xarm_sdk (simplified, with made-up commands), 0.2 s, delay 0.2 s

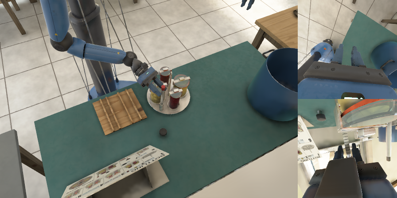R 469 -123 173, 93 -12 -35, 13 99 0, 30. L 590 568 307, 0 0 -100, 97 -25 0, 28. Base. Camera 765 -653 1013, -32 45 -83, 82 57 0
right.set_servo_cartesian([468.9, -122.6, 172.9, -179.6, 69.2, 173.0])
right.set_gripper_position(267)
left.set_servo_cartesian([589.5, 567.5, 306.7, -179.9, -0.2, 75.8])
left.set_gripper_position(252)
base.move(0.0, 0.0, 0.0)

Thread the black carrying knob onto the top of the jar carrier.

right.set_servo_cartesian([465.0, -122.2, 174.5, -179.6, 69.2, 173.0])
left.set_servo_cartesian([589.4, 567.5, 306.8, -179.9, -0.2, 75.8])
base.move(-0.1, 0.1, 0.0)
